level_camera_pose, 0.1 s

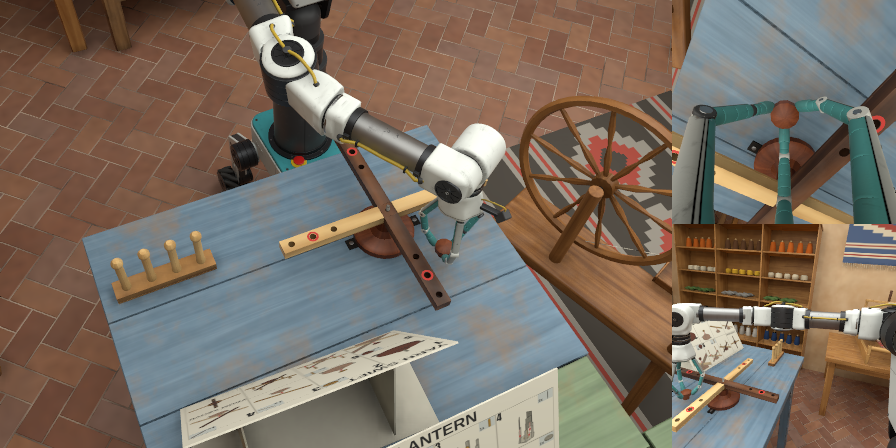R 276 1134 720, 0 100 0, -87 0 -49, 30, tips 0 -20 198, 19 12 198, -19 12 198. Base. Camera 1187, 4 83 56, 100 -5 0
R569784430500600500413500451030t500500500i500500500m500500500 B500500500

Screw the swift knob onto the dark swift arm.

R567774431500600500423500436016t500524492i468481486m533480485
